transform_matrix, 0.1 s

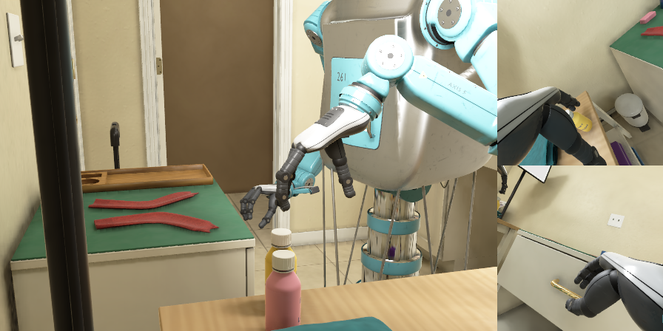R 255 -257 722, 57 43 -70, 79 -5 61, 31, tips 15 24 125, 21 69 125, 4 70 125. L 407 311 963, 0 0 -100, -100 0 0, 96, tips 15 12 123, 21 -106 124, 4 -106 125. Base. Camera 797 955 1185, -38 -89 -23, -92 40 -1
right matrix: -0.231 0.792 0.565 0.255 0.900 -0.046 0.433 -0.257 0.369 0.609 -0.702 0.722; gripper: 0.031; thumb: 0.015 0.024 0.125; index: 0.021 0.069 0.125; middle: 0.004 0.070 0.125
left matrix: 0.000 -1.000 -0.003 0.407 -1.000 0.000 -0.001 0.311 0.001 0.003 -1.000 0.963; gripper: 0.096; thumb: 0.015 0.012 0.123; index: 0.021 -0.106 0.124; middle: 0.004 -0.106 0.125
base: 0.000 0.000 0.000

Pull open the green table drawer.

right matrix: -0.169 0.760 0.627 0.261 0.908 -0.128 0.400 -0.276 0.384 0.637 -0.669 0.720; gripper: 0.032; thumb: 0.015 0.023 0.125; index: 0.021 0.070 0.125; middle: 0.004 0.069 0.125
